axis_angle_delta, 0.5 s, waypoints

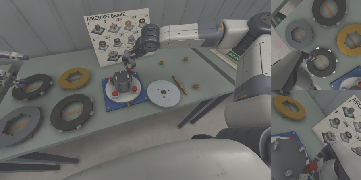R 543 -120 102, 0 0 -100, 87 49 0, 9, tips 14 29 124, 15 63 125, 7 45 63, -10 42 57, -22 42 51. L 466 252 253, -1 -77 -64, 0 -64 77, 96, tips 15 12 123, 24 -105 124, 6 -106 125, -10 -40 66, -22 -39 60. Base. Head -17 53. Camera 120 -22 479, 58 -18 -80, -30 -95 0

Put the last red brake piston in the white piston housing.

right position: -0.3 0.2 -1.1; rotation: 0.08 0.90 0.43 0.3; gripper: 0.0; thumb: 0.6 4.0 -2.0; index: 0.9 -3.9 -2.3; middle: 0.0 0.0 0.0; ring: 0.0 0.1 -0.1; little: 0.0 0.0 0.0
left position: 0.0 0.0 0.0; thumb: 0.0 0.0 0.0; index: -0.1 0.0 0.0; ring: 0.0 0.0 0.0; little: 0.1 0.0 0.0
